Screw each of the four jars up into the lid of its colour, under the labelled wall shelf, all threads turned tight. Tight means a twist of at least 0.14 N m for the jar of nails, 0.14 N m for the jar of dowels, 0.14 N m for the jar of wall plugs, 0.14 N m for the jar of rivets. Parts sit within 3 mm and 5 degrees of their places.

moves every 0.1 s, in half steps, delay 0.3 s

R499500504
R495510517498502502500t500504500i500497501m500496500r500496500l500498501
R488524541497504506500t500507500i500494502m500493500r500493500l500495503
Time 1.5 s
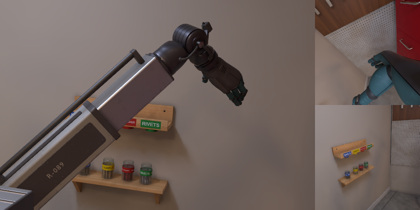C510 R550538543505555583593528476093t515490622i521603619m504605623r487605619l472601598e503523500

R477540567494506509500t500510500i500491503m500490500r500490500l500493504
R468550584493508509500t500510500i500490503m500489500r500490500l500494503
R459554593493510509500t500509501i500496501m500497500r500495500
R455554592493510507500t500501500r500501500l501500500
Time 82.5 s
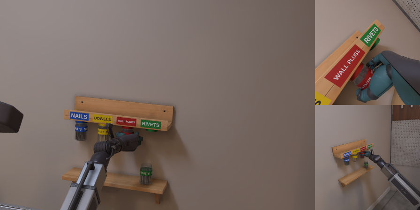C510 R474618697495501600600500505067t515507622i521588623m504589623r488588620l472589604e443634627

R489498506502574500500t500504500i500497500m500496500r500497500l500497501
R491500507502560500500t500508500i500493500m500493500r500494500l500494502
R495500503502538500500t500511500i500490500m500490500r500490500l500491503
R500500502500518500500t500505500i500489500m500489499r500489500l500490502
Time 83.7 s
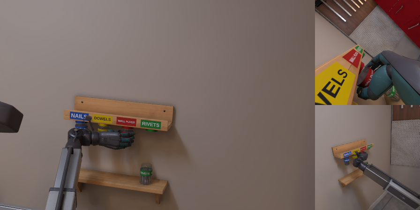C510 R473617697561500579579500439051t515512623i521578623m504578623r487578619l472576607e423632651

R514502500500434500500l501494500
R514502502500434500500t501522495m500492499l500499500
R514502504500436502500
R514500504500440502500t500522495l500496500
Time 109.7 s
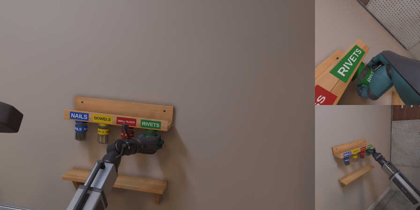C510 R501617692500501600600500500050t515513623i521577623m504578623r487578619l472576607e466634622

R513502508500440502500
R513500508500436500500
R513500510500434500500
R510500512500434500500
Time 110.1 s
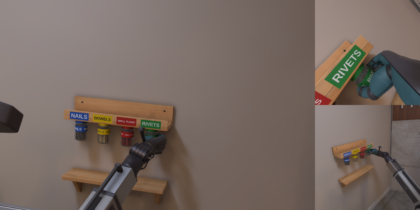C510 R501617692458501591591501542050t515512623i521577623m504578623r487578619l472576607e486633617

R510500512500432500500
R508500511500432500500
R509500509502436500500t499518496i500494500
R512500504502444500500m500496499
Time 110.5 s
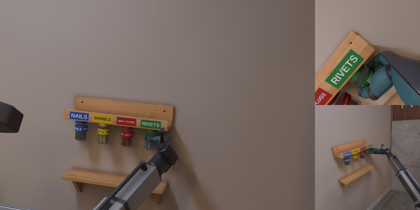C510 R501617693421501562562501579050t514512623i521577623m504577623r487578619l472576607e509632624

R514502504500454502500
R514502502500470502500m500497500
R512502502500484500500
hold
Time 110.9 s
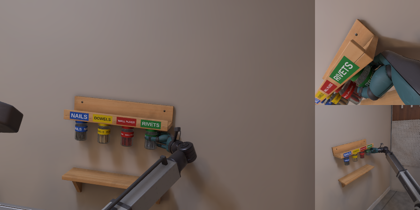C510 R500617693404500528528500596049t514513623i521577623m504577622r487578619l472576607e526631636

Rl499499500
Rt500517497l500498500
R508500499t500508499i500497500m500498500r500499500l500499500
R504500501498500500500t500499500i500501500m500501500r500501500l501500500
Rl500501500
Ri500501500m500501500r500501500l500501500
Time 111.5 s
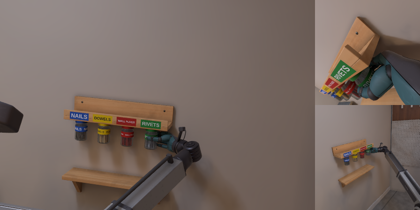C510 R501617693402500522522500598050t514512623i521577623m504577623r487578619l472576607e528631638

R513502496500500502500t500499500i500501500m500501500r500501500l500502500
R526506488500502502500i500502500m500502500r500502500l500502500
R539510472500512500500t500495500i500506500m500505500r500505500l500505499
R540514452500526500500t501494499i500510499m500509499r500508500l500509498
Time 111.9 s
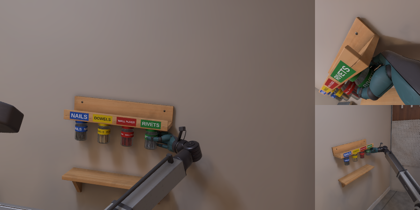C510 R502617693403500523523500597054t514510623i521579623m504579623r487579619l472577607e529631638

R530514440500538500500t501493499i500510499m500510499r500510500l500511497
R516514436500544500500t501493499i500510499m500511500r500511500l500513496
R508512434500546500500t500492499i500509498m500510500r500509500l500510496
R504510436500544500500t500492500i500508498m500509500r500510500l500508497
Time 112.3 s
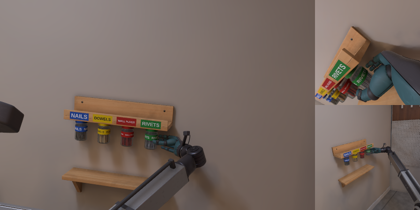C510 R510619684408500539539500592069t515504622i521589623m504588623r487587620l473586605e528633623

R503510440500542500500t500495500r500506500l499505498
R504510448500536500500r500504500
R504508462500528500500
R504506472500522500500
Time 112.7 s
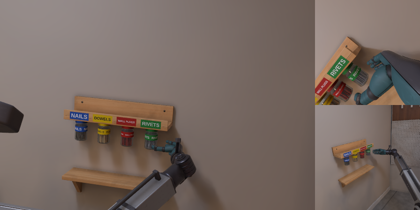C510 R512622671426500567567500574088t515496622i521598621m504599623r487599620l472597601e514637602

R502504484500514500500
hold
hold
hold
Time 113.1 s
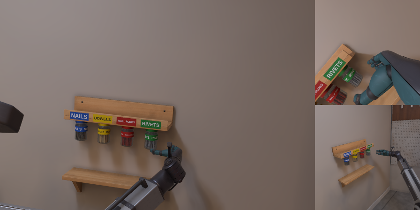C510 R513623665439500579579500561089t515495622i521599620m504600623r487600620l472598600e506639594

hold
hold
hold
hold
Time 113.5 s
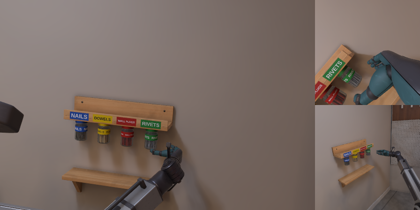C510 R513623665439500579579500561089t515495622i521599620m504600623r487600620l472598600e506639594

hold
hold
hold
hold
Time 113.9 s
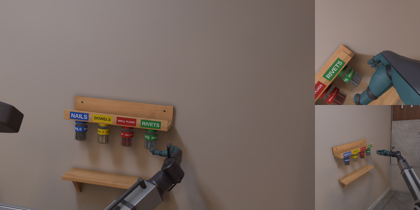C510 R513623665439500579579500561089t515495622i521599620m504600623r487600620l472598600e506639594

R500500502
hold
hold
R500502502
done
